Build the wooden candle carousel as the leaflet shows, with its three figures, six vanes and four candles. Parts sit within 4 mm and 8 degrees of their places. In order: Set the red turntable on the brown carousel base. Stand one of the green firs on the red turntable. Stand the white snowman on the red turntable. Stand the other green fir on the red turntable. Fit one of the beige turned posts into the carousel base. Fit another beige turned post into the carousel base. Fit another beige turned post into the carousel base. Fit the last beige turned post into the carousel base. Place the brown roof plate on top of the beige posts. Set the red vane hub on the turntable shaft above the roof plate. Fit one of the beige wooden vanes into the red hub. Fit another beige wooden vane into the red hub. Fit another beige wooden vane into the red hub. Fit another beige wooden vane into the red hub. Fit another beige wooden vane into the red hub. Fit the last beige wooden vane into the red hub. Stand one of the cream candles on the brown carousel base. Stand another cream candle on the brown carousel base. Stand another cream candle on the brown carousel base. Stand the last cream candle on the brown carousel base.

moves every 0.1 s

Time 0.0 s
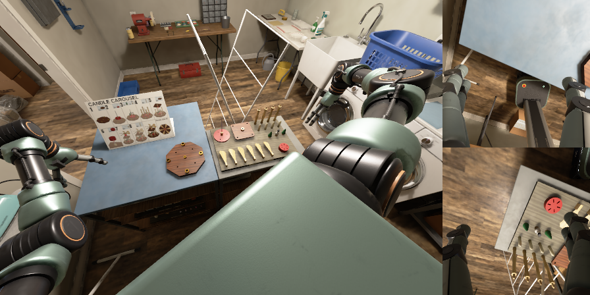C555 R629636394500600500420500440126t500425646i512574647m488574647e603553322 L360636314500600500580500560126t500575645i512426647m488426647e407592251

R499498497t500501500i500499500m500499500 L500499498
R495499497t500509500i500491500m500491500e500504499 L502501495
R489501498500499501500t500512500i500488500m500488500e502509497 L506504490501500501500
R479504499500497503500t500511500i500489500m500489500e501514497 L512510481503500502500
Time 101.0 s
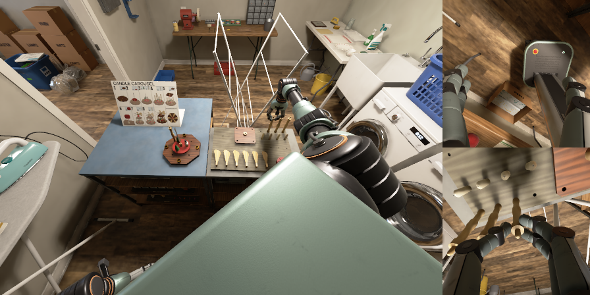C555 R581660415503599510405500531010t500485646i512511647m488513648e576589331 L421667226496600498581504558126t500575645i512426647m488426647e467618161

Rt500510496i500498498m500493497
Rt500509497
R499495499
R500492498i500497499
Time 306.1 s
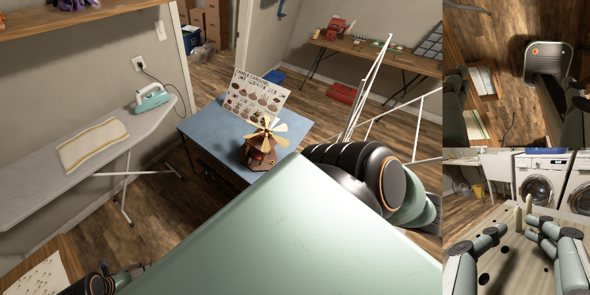C555 R675681287594528479478500402024t500479646i512520647m488520646e610593268 L421667226496600498581504558126t500575645i512426647m488426647e466619162

R497499500
hold
hold
hold
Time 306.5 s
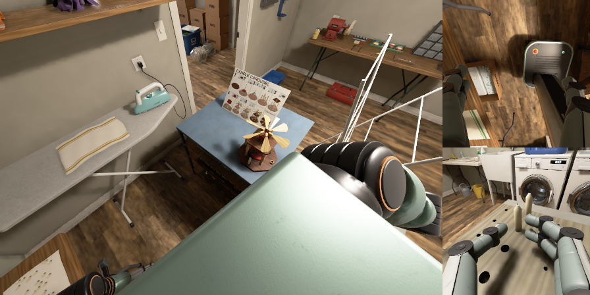C555 R675681287594528479478500402024t500479646i512520647m488520646e610593268 L421667226496600498581504558126t500575645i512426647m488426647e467619162

R504501498
R509502496
R515504494
R518505494
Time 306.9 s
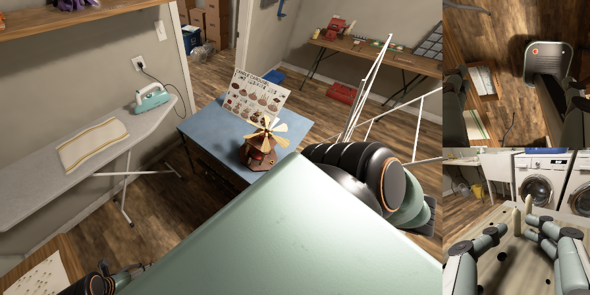C555 R680683285594527478478500403024t500479646i512520647m488520646e609595268 L421667226496600498581504558126t500575645i512426647m488426647e467619162

R516504495
R511502497
R505500498
R501499499
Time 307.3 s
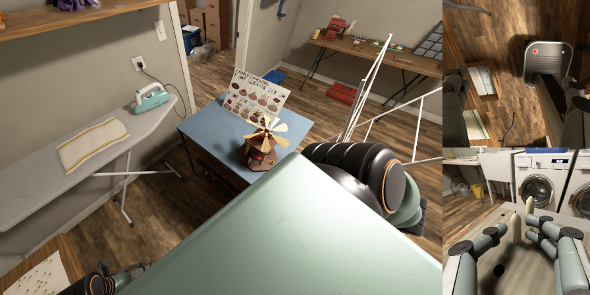C555 R684684284594528479478500403024t500479646i512520647m488520646e607597268 L421667226496600498581504558126t500575645i512426647m488426647e466619162

hold
Rt500505500i500495500m500496500
Rt500506500
Rt500506500i500495500m500496500
Rt500506500i500494500m500496500
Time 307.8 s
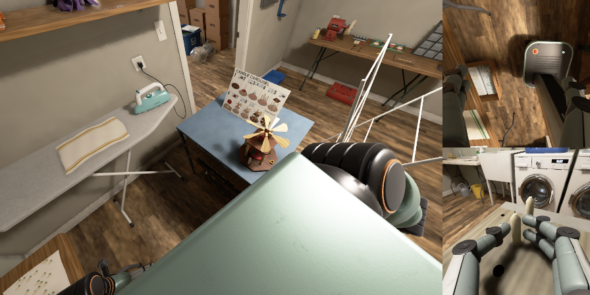C555 R684684284594528479478500402015t500484646i512516647m488516646e607597268 L421667226496600498581504558126t500575645i512426647m488426647e466619162

Rt500506500i500495500m500496500
Rt500501500i500497500m500496501
Rt500502499i500498499m500499500
Rt500505498i500495498m500498499
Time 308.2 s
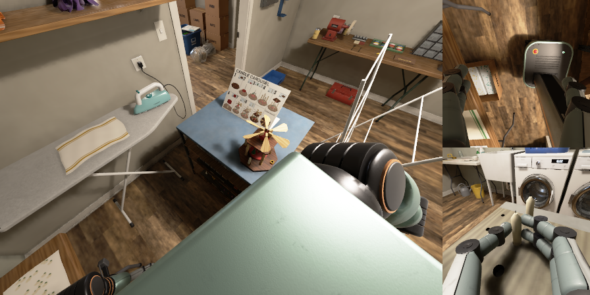C555 R684684284594528479478500403011t500486646i512514647m488514647e607597268 L421667226496600498581504558126t500575645i512426647m488426647e467619162

Rt500507497
R499496500m500498499
R499493500t500506498m500497499
R499489500
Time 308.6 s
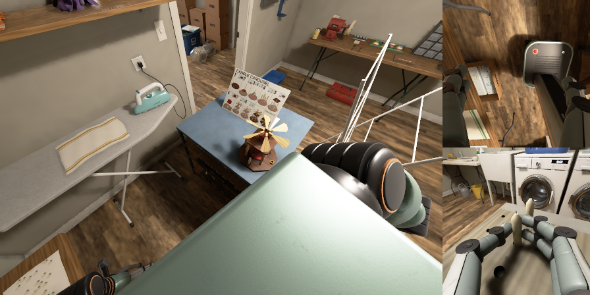C555 R684683284594528479478500402010t500487646i512514647m488514647e608596268 L421667226496600498581504558126t500575645i512426647m488426647e466619162

R499487500
R499488500
R499492499
R499495500
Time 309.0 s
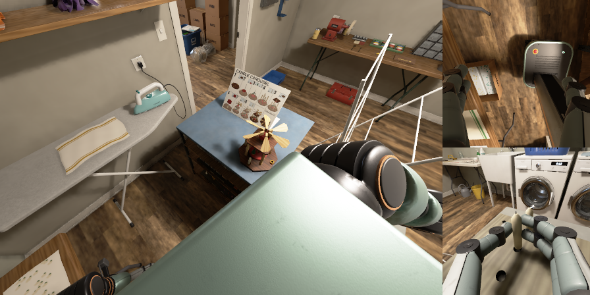C555 R684679284594528479478500402010t500487646i512514647m488514647e611591268 L421667226496600498581504558126t500575645i512426647m488426647e466619162

hold
hold
hold
R499493500
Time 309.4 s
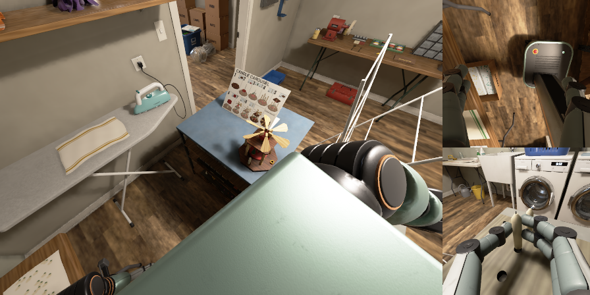C555 R684678284594528479478500403010t500487646i512514647m488514647e612590268 L421667226496600498581504558126t500575645i512426647m488426647e466619162

R497488501500498500500
R489488506499494499500
R480491511497490498500
R471493517496485498500
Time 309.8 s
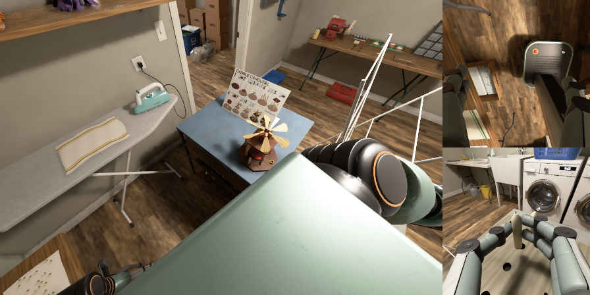C555 R678674288596526489489497401010t500487646i512514647m488514647e614585268 L421667226496600498581504558126t500575645i512426647m488426647e466619162

R464496521497483499500
R460497524499482499500
R457498526499481500500
R457498525499482500500
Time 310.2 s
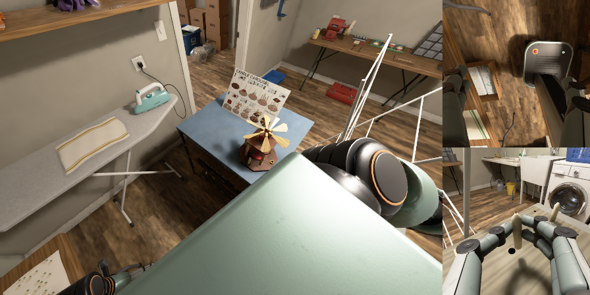C555 R661673299596526514516495401010t500487646i512514647m488514647e615584263 L421667226496600498581504558126t500575645i512426647m488426647e467619162

R456498526500482501500
R456498526501481502500
R456497526501481502500
R457497524501482502500
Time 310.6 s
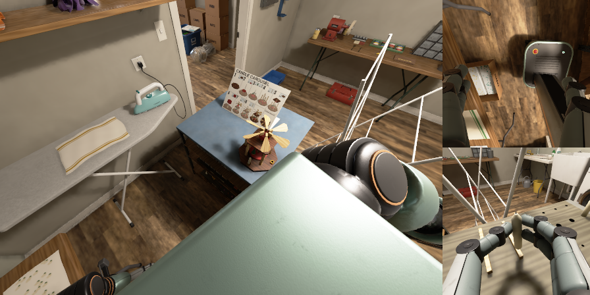C555 R642673311587528539542496409010t500487646i512514647m488514647e613586258 L421667226496600498581504558126t500575645i512426647m488426647e467619162

R458497525501481502500
R458497525501481502500
R458497525501481502500
R459497524501481503500
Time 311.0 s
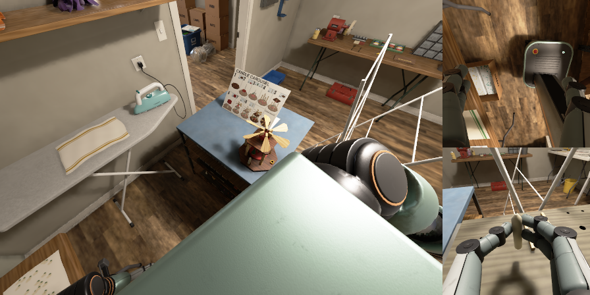C555 R624672323572530562565499424010t500487646i512514647m488514647e611588254 L421667226496600498581504558126t500575645i512426647m488426647e467619162

R459496524501482503500
R457496524501481502500
R458497525502481501500
R458497525502481501500
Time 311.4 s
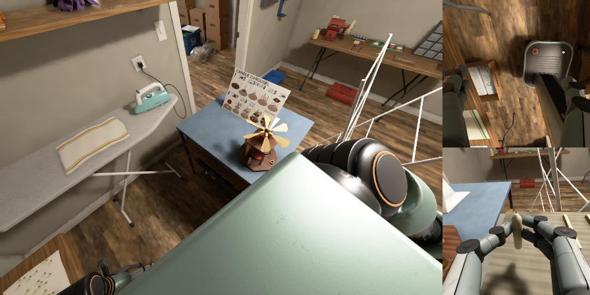C555 R605671334552530580584503445010t500487646i512514647m488514647e610590252 L421667226496600498581504558126t500575645i512426647m488426647e467619162

R459497524501482501500
R459497524501482500500
R459498525501481500500
R460499524501481500500
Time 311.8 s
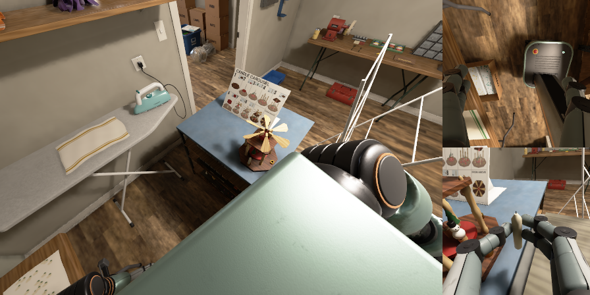C555 R587670345528529591595503470010t500487646i512514647m488514647e608593253 L421667226496600498581504558126t500575645i512426647m488426647e467619162

R461500523501482499500
R468503518500484498500
R476506513500487498500
R487509508500492499500t500504498m500496498
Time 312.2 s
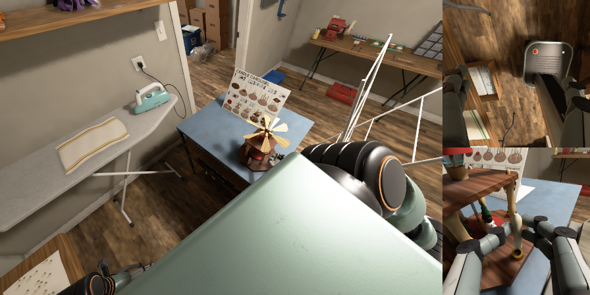C555 R574672353509528596600501491010t500487646i512514647m488514647e606597256 L421667226496600498581504558126t500575645i512426647m488426647e467619162

R495512503
R498508500500499500500
R499503499500499500500
R500499500
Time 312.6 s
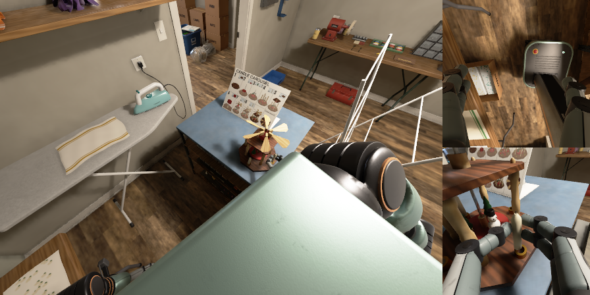C555 R574675353507528596600501493010t500487646i512513647m488513646e603600255 L421667226496600498581504558126t500575645i512426647m488426647e467619162

hold
hold
R501500499500500499500
R502501498501500498500
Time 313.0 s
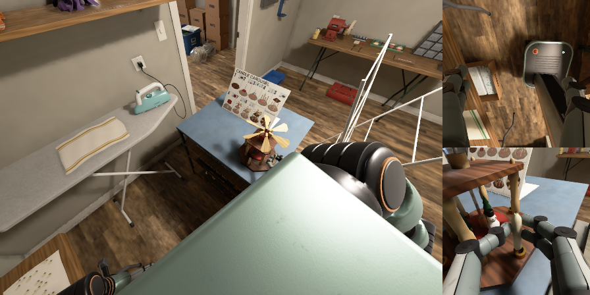C555 R574675353507528596600500493010t500487646i512513647m488513646e604600255 L421667226496600498581504558126t500575645i512426647m488426647e467619162

R502501498
R500500499501500500500
R500500500
hold
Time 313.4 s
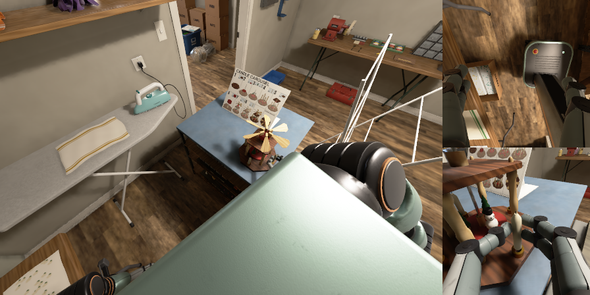C555 R575675353507527596600499493010t500487646i512513647m488513646e603600255 L421667226496600498581504558126t500575645i512426647m488426647e467619162

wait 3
R499500500
R499501500
R499502500
hold
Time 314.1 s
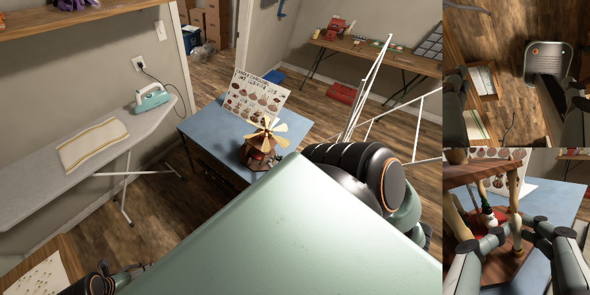C555 R575676353507527596600499493010t500487646i512513647m488513646e602601255 L421667226496600498581504558126t500575645i512426647m488426647e467619162

R499501499
R500501499
R500501500
R499502500
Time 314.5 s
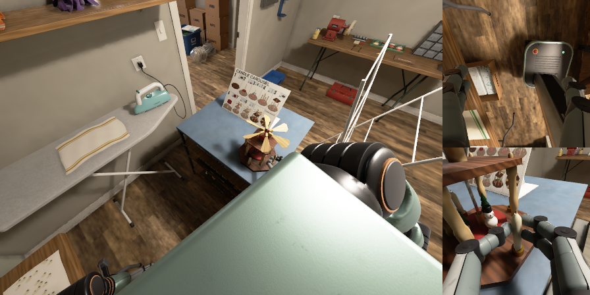C555 R575677353507527596600499493010t500487646i512513647m488514646e602601255 L421667226496600498581504558126t500575645i512426647m488426647e467619162

R499503499
hold
R500500500
hold
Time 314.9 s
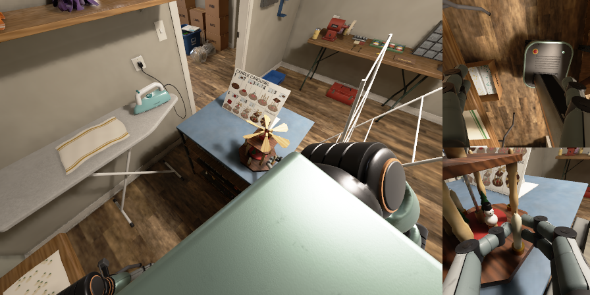C555 R575678353507527596600499493010t500487646i512513647m488514646e601602254 L421667226496600498581504558126t500575645i512426647m488426647e467619162

hold
R499501500
R499504500
R500505500
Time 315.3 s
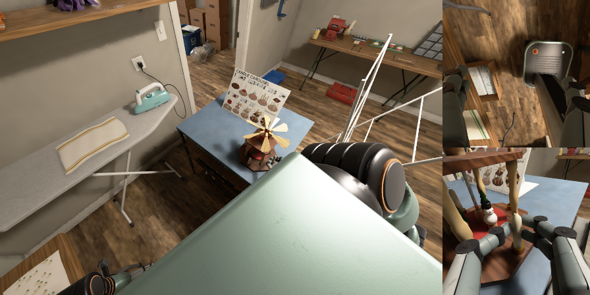C555 R575679353507527596600499493010t500487646i512513647m488514646e601603254 L421667226496600498581504558126t500575645i512426647m488426647e467619162

R500505500499500500500
hold
hold
hold
hold
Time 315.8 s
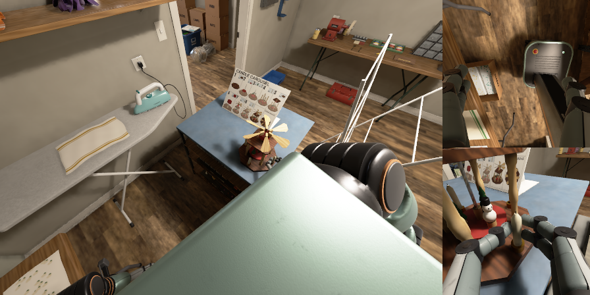C555 R575680353507528596600499493010t500487646i512513647m488514646e600604255 L421667226496600498581504558126t500575645i512426647m488426647e467619162

hold
R500500500
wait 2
Rt500502499i500498499m500498499
Rt500501500i500499500m500500501
R500500500t500499500i500502500m500502500
Rt500497500i500503500m500503500
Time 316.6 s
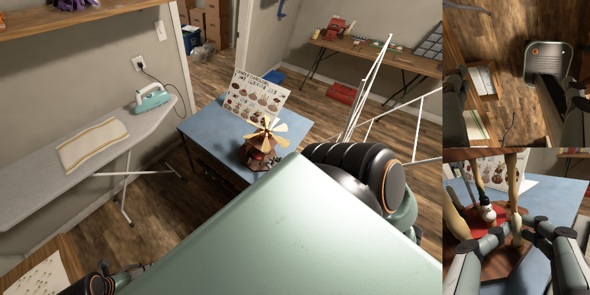C555 R575680353507528596600499493012t500485646i512515647m488515646e600604255 L421667226496600498581504558126t500575645i512426647m488426647e467619162

R500500500t500496500i500504500m500504500
Rt500496500i500504500
Rt500497500
hold
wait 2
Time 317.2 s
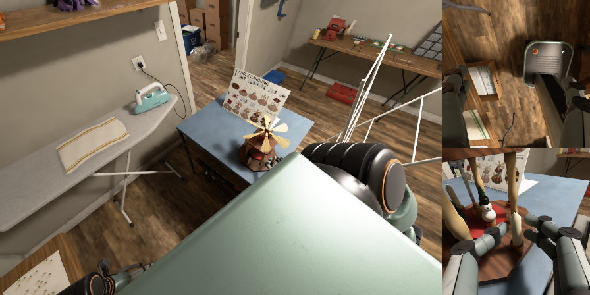C555 R575680353507528596600499493021t500481646i512519647m488518647e600604255 L421667226496600498581504558126t500575645i512426647m488426647e467619162

R499498496i500500499
R499497490
R501495483500502500500
R506494478500505501500
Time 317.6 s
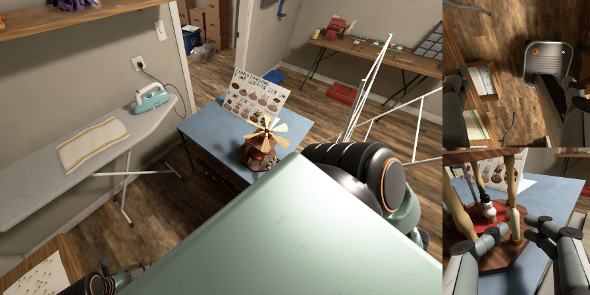C555 R575679348509528596600500491021t500481646i512519646m488518647e600602252 L421667226496600498581504558126t500575645i512426647m488426647e467618162

R514495475499509502500
R524498475499513503500
R533500475499516503500
R537500476499518502500
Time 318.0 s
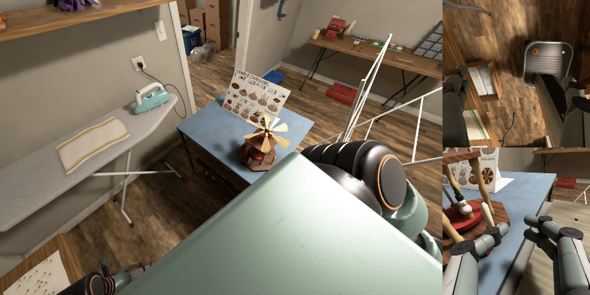C555 R587678337527531591596503471021t500481646i512519646m488518647e602598246 L421667226496600498581504558126t500575645i512426647m488426647e467619162

R540501475498519502500t500498499i500501500m500502500
R539502476498518501500
R540502476499519500500
R541501477499519500500
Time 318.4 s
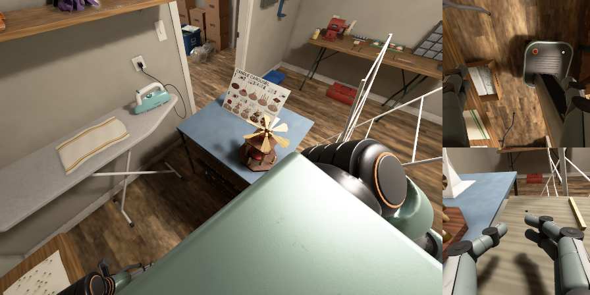C555 R605679326550533580584504445024t500479645i512520646m488520647e604595244 L421667226496600498581504558126t500575645i512426647m488426647e467619162

R541501477498518500500
R541502476498519499500
R540502476498519499500
R541501476498518499500
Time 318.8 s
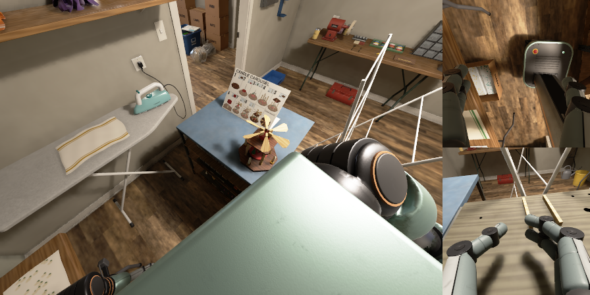C555 R624680314570535562566502425024t500479645i512520646m488520647e607592246 L421667226496600498581504558126t500575645i512426647m488426647e467619162

R540501477498518498500
R540501477498519498500
R541501476499519498500
R541500476499519498500
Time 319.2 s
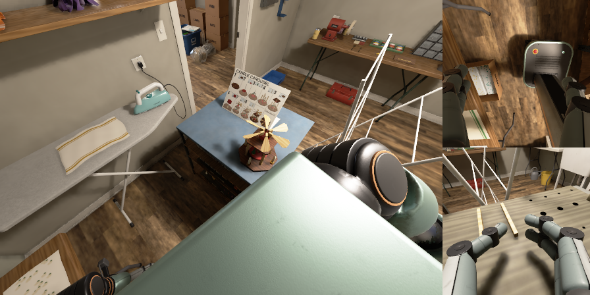C555 R643681303585534540543499410024t500479645i512520646m488520647e609590250 L421667226496600498581504558126t500575645i512426647m488426647e467619162

R540500477498519498500
R540500477498519497500
R538501478499518497500
R539500477500519498500
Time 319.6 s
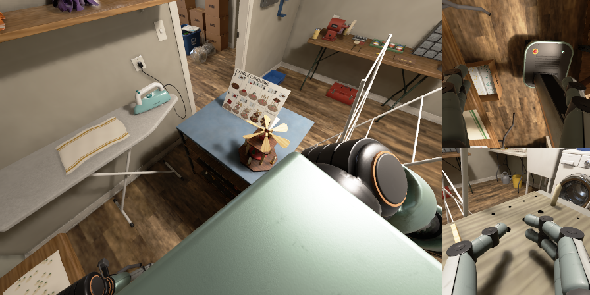C555 R660682292594531514516496401024t500479645i512520646m488520647e611589256 L421667226496600498581504558126t500575645i512426647m488426647e467619162

R539499477500519498500
R537500478501518498500
R535499479502517498500
R533499479502517498500
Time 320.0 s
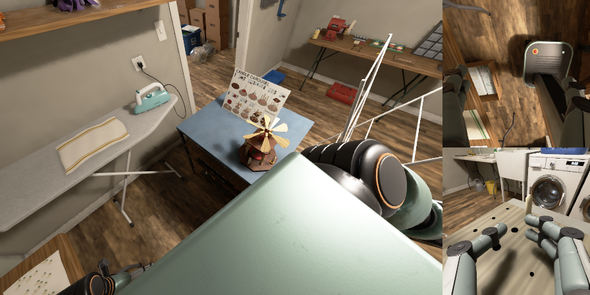C555 R677682282595528490490498401024t500479645i512520646m488520647e611591261 L421667226496600498581504558126t500575645i512426647m488426647e466619162

R526499483502514499500
R517498489502509500500
R509498494501505500500
hold
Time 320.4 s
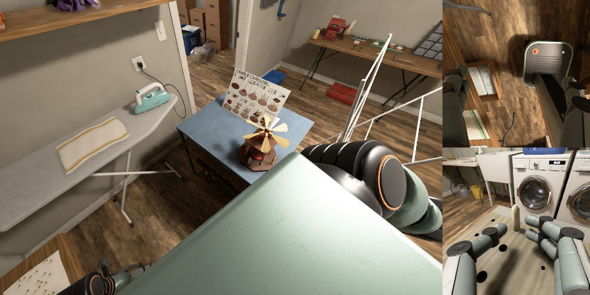C555 R684682277594528478477500403024t500479645i512520646m488520647e610592264 L421667226496600498581504558126t500575645i512426647m488426647e466619162

hold
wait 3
R499498500
hold
hold
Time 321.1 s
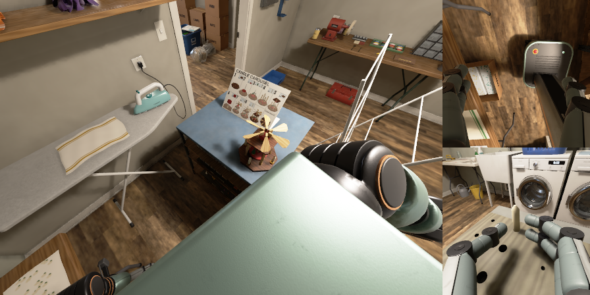C555 R684681277594528478477500403024t500479645i512520646m488520647e610592265 L421667226496600498581504558126t500575645i512426647m488426647e466619162

hold
R504500499
R509502497
R515504496
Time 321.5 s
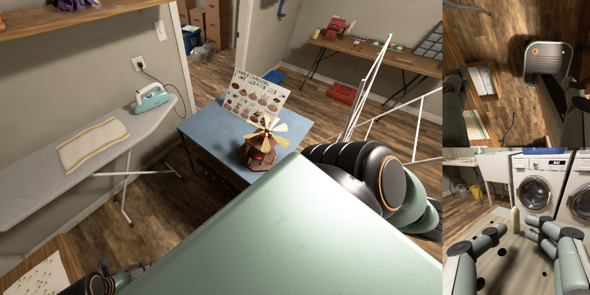C555 R687682277594528478477500403024t500479645i512520646m488520647e610593265 L421667226496600498581504558126t500575645i512426647m488426647e467619162

R519504496
R516503497
R511503497
R505501498
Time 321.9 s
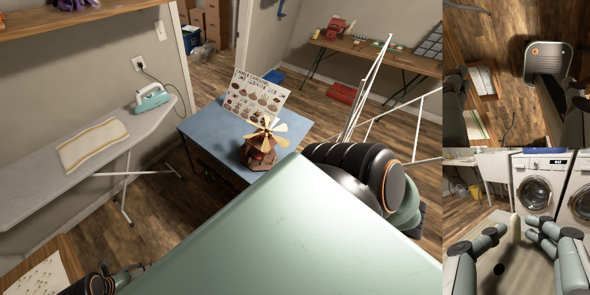C555 R693684275594528478477500403024t500479645i512520646m488520647e606598267 L421667226496600498581504558126t500575645i512426647m488426647e466619162

R501499499
hold
Rt500503500i500496500m500496500
Rt500504500m500495500
Ri500496500m500495500
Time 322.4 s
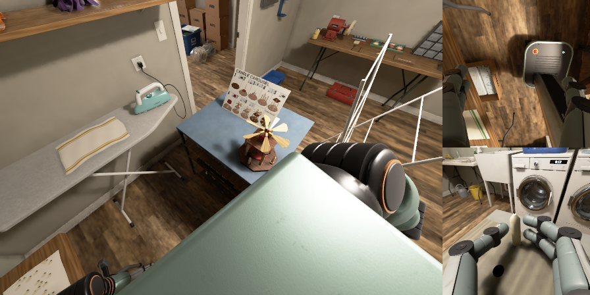C555 R693684275594528478477500403018t500482645i512517646m488517647e606599267 L421667226496600498581504558126t500575645i512426647m488426647e466619162

Rt500504500i500496500m500495500
Rt500504500i500496500m500495500
Ri500496500m500495500
Rt500504500i500496500m500495500
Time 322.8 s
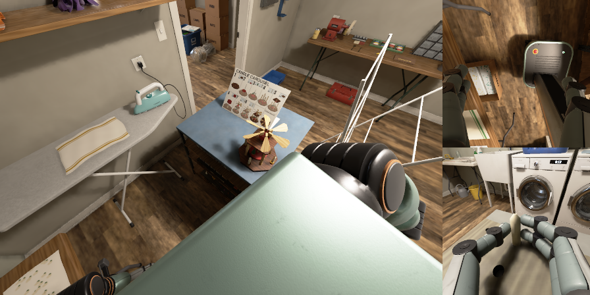C555 R693684275594528478477500403011t500484645i512513647m488512647e606599267 L421667226496600498581504558126t500575645i512426647m488426647e466619162

Rt500499500i500498500m500500499
Rt500503499i500498499m500497499
Rt500504498m500497498
hold
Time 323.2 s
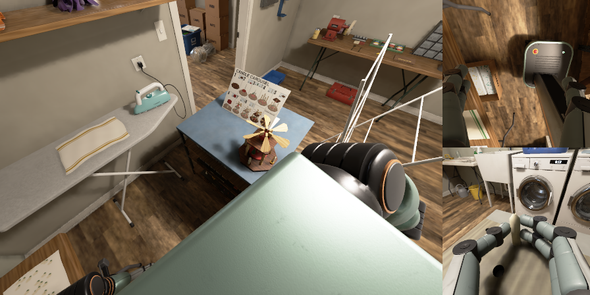C555 R693684275594528478477500403010t500485645i512512646m488512647e606599267 L421667226496600498581504558126t500575645i512426647m488426647e466619162

R499496500m500497499
R499493500i500498499
R500489500
R499487500
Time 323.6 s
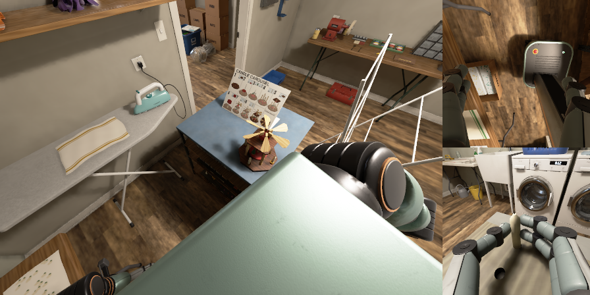C555 R694681275594528478477500403010t500485645i512512646m488512647e608595266 L421667226496600498581504558126t500575645i512426647m488426647e466619162

R499488500
R499492500
R499495500
hold
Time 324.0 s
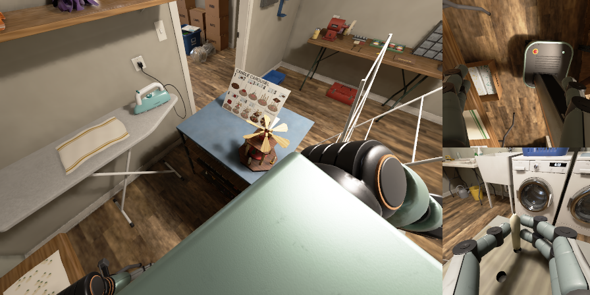C555 R693679275594528478477500403010t500485645i512512646m488512647e611591266 L421667226496600498581504558126t500575645i512426647m488426647e466619162

hold
hold
R497492500
R494487501499501500500
R482486505498504500500
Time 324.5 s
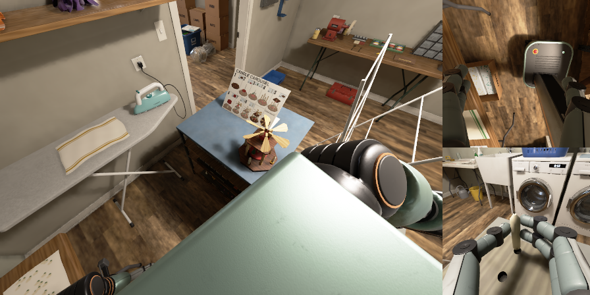C555 R692676275593528478477500403010t500485645i512512646m488512647e613587266 L421667226496600498581504558126t500575645i512426647m488426647e466619162

R468489509497506500500
R455491512496507502500
R448493513495508503500
R447494513496507504500
